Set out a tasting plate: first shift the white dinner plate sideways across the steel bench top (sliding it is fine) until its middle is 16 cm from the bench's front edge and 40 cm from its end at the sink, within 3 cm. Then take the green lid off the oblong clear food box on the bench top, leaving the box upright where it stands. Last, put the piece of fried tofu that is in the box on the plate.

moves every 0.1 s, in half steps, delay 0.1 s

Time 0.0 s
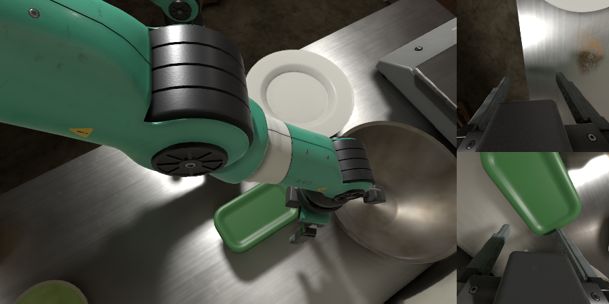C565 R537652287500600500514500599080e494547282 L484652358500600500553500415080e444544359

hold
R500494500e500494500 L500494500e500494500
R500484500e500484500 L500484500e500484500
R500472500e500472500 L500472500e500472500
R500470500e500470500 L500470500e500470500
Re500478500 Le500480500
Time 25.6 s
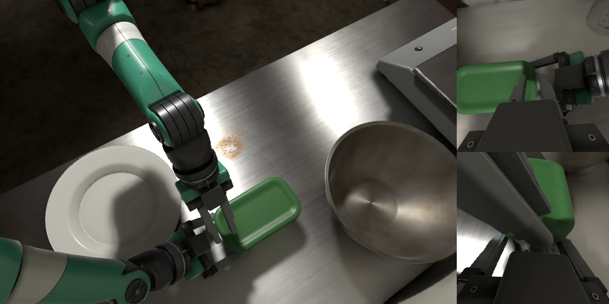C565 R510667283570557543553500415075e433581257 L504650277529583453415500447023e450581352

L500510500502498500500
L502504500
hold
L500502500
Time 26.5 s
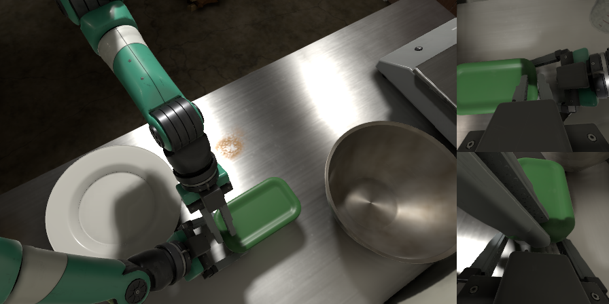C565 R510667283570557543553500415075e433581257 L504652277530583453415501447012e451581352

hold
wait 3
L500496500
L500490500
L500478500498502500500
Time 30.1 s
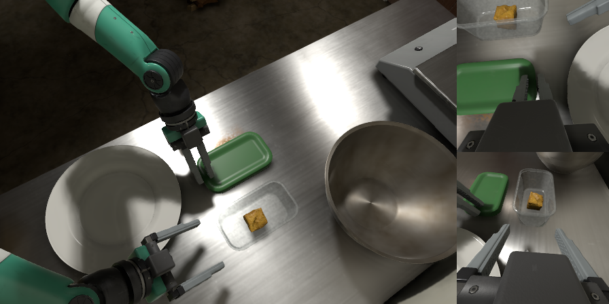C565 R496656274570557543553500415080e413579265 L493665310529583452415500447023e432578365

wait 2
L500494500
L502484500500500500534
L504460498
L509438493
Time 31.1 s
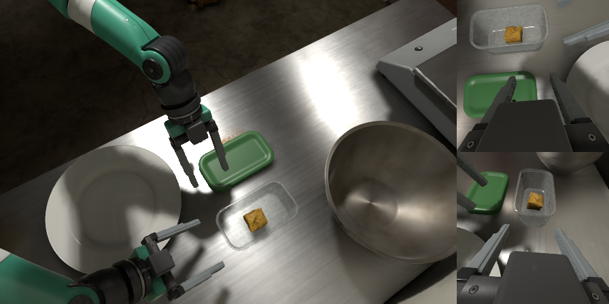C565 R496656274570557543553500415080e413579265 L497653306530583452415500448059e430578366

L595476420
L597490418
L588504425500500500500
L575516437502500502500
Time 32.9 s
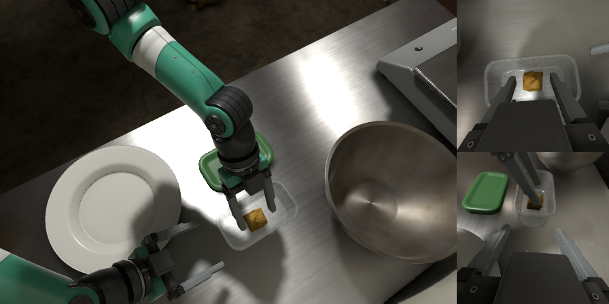C565 R496656274570557543553500415080e413579265 L519658287527586457415500448059e459579347

L502540502
L502542502504500503500
L500536502504500502500
L502524500
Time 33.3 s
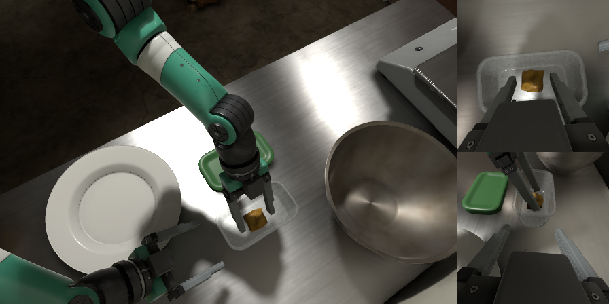C565 R496656274570557543553500415080e413579265 L520663287525587458415499448059e462579345

L500514500
hold
hold
L500500500500500500470
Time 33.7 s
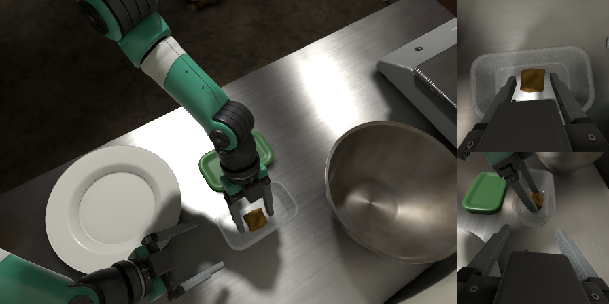C565 R496656274570557543553500415080e413579265 L520666287525588460415500448059e464578343

L500500500
hold
hold
hold
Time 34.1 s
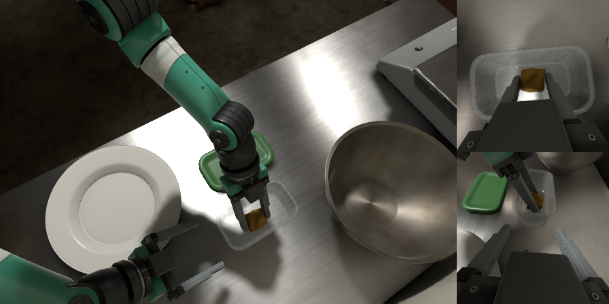C565 R496656274570557543553500415080e413579265 L520666287525588460415500448036e464578343

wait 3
L500492500
L500482500498500498500
L500460500494500497500
L500438502489500493500
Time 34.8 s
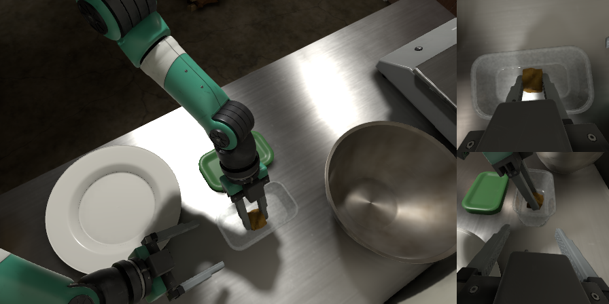C565 R496656274570557543553500415080e413579265 L520665287525588459415500448030e463578343

L500422500487500491500
L500418500487500491500
L500430500489500493500
L500448500491500495500
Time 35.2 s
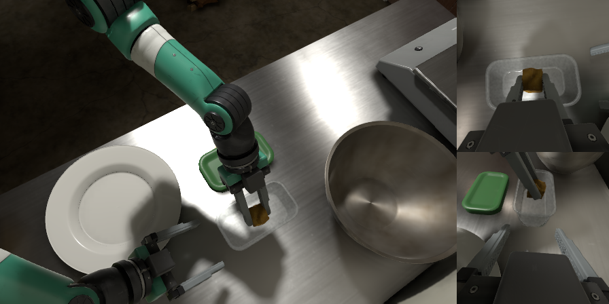C565 R496656274570557543553500415080e413579265 L520655287528585455415500448030e457580349

L500470500494500497500
hold
L500494500
hold
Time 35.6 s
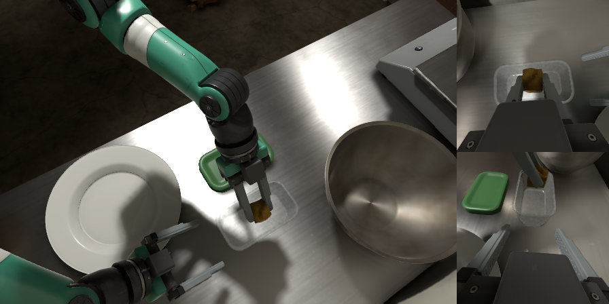C565 R496656274570557543553500415080e413579265 L520649287530582451415500447030e454580351

hold
hold
L490500503
L478500505502502500500
L447500512502508500500
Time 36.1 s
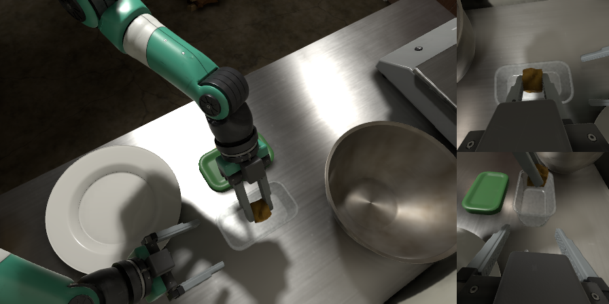C565 R496656274570557543553500415080e413579265 L520648287530582451415500447030e454580351

L414502520504512502500
L387502530504516502500
L371502533504520503500
L361500535504522503500
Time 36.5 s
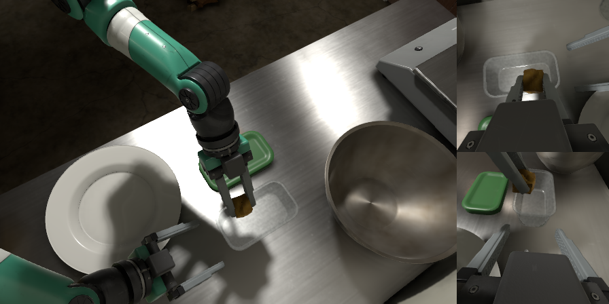C565 R496656274570557543553500415080e413579265 L509648290527583451412501452030e446581356

L355500531504522503500
L348500524504522503500
L347502514504522503500
L347508502504522503500
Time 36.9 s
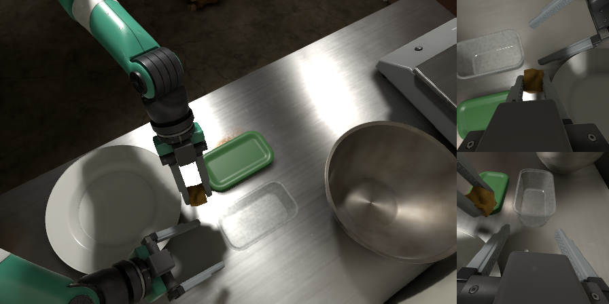C565 R496656274570557543553500415080e413579265 L487649295521585451408501462030e436579369

L350518494506522503500
L354536489504522502500
L360554489504522502500
L378566488502520504500
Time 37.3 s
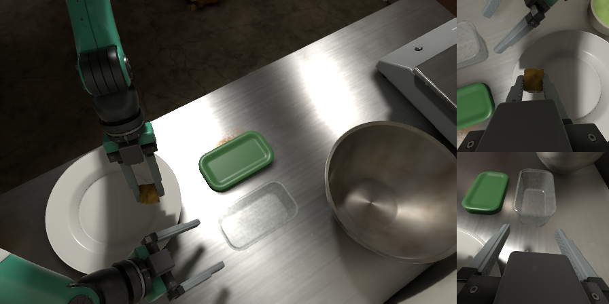C565 R496656274570557543553500415080e413579265 L465651295515586452404501472030e442576380

L402570490502516504500
L437562493
L463550496
L484532498
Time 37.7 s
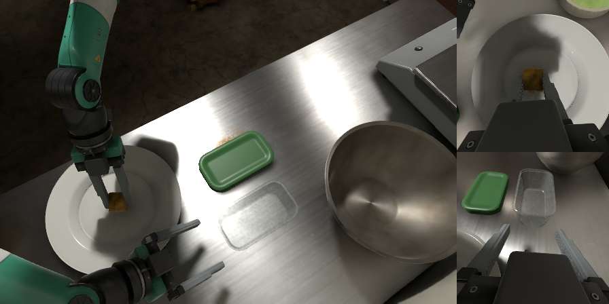C565 R496656274570557543553500415080e413579265 L448661294510587452402501481030e452578376

L494520499
hold
hold
hold
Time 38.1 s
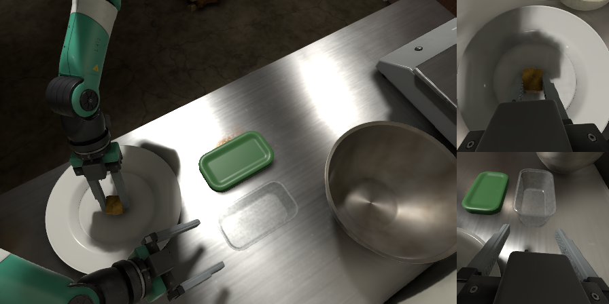C565 R496656274570557543553500415080e413579265 L447665293509587452402500482030e452578373

hold
L500500500500500500526
hold
hold
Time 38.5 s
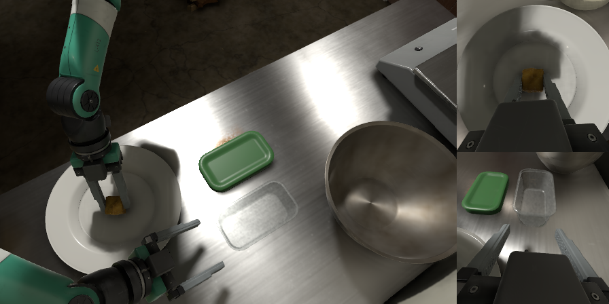C565 R496656274570557543553500415080e413579265 L447665293509587452402500482041e452578373

hold
L500498500
L498492502
L499480506498500498500
L497452512494500499500
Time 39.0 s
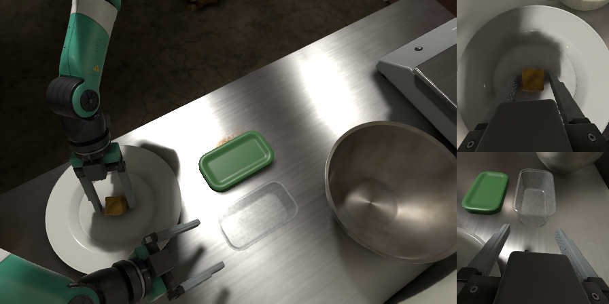C565 R496656274570557543553500415080e413579265 L446665293509587452402500482056e452578373

L496424519490500497500
L495404523488500497500
L497398525486500498500
L496414519488500497500
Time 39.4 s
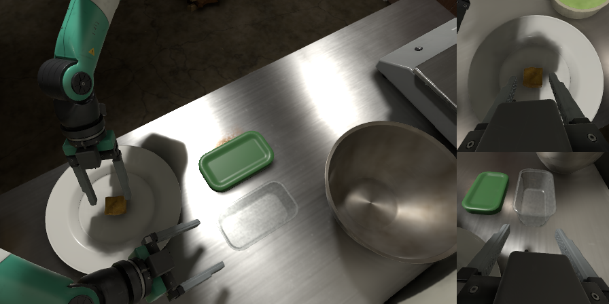C565 R496656274570557543553500415080e413579265 L446656296510585449402500482056e455576380

L500438514490500499500
L499464506
hold
hold
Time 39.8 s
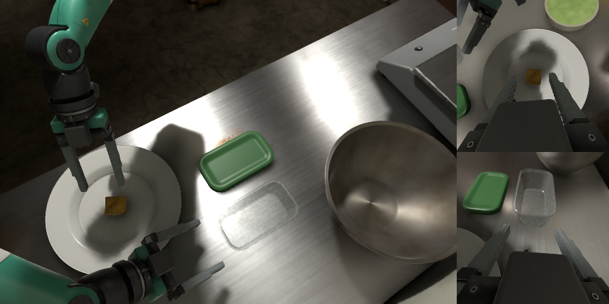C565 R496656274570557543553500415080e413579265 L446644298510582444402500482056e461573386

hold
hold
hold
hold
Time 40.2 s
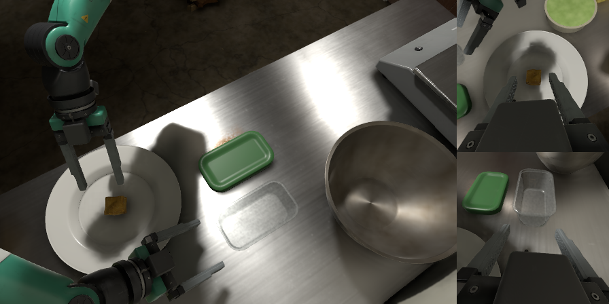C565 R496656274570557543553500415080e413579265 L446644298510582444402500482056e461573386

hold
hold
hold
hold
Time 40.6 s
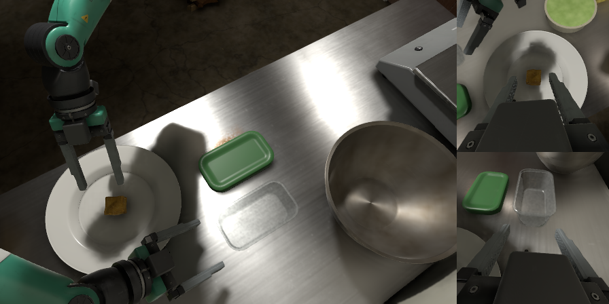C565 R496656274570557543553500415080e413579265 L445644298510582443402500482056e461573386

hold
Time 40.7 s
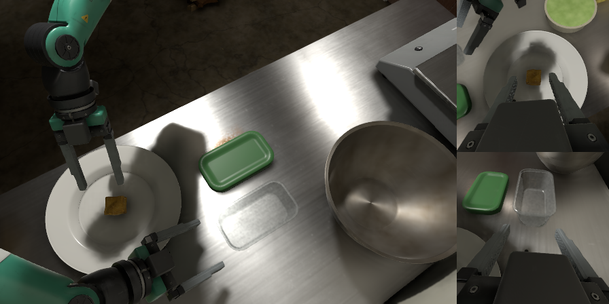C565 R496656274570557543553500415080e413579265 L445644298510582443402500482056e461573386

hold
hold
hold
hold
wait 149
done
